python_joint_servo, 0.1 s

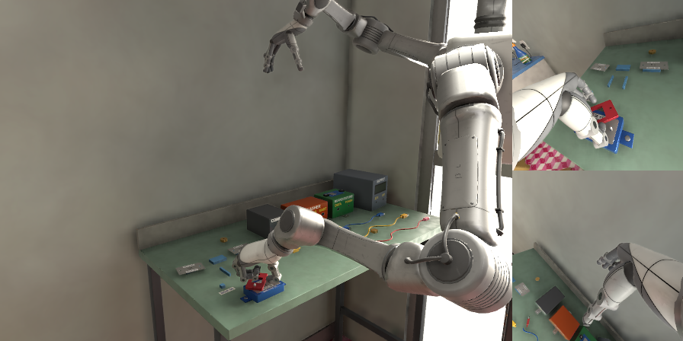R joints 102 39 -56 86 -109 99 -115, 619 10 563, 0 0 -100, 100 0 0, 104, tips 9 -10 133, 25 112 135, 7 113 135, -11 113 131. L joints -15 44 -19 117 8 -49 68, 472 382 30, 16 -28 -95, -91 -40 -4, 29, tips 15 -19 122, 16 -82 124, 7 -47 80, -11 -43 71. Torso joints 853. Camera -36 1087 522, 57 -79 -23, -82 -58 -2
right.servo_j([1.782, 0.686, -0.974, 1.506, -1.901, 1.727, -2.015])
right.gripper.move(0.104)
right.move_thumb(0.009, -0.010, 0.133)
right.move_index(0.025, 0.112, 0.135)
right.move_middle(0.007, 0.113, 0.135)
right.move_ring(-0.011, 0.113, 0.131)
left.servo_j([-0.259, 0.760, -0.337, 2.049, 0.135, -0.859, 1.194])
left.gripper.move(0.029)
left.move_thumb(0.015, -0.019, 0.122)
left.move_index(0.016, -0.082, 0.124)
left.move_middle(0.007, -0.047, 0.080)
left.move_ring(-0.011, -0.043, 0.071)
torso.move(0.853)

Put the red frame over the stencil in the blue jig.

left.servo_j([-0.259, 0.758, -0.337, 2.046, 0.133, -0.856, 1.193])
left.gripper.move(0.028)
left.move_thumb(0.015, -0.021, 0.122)
left.move_index(0.016, -0.080, 0.124)
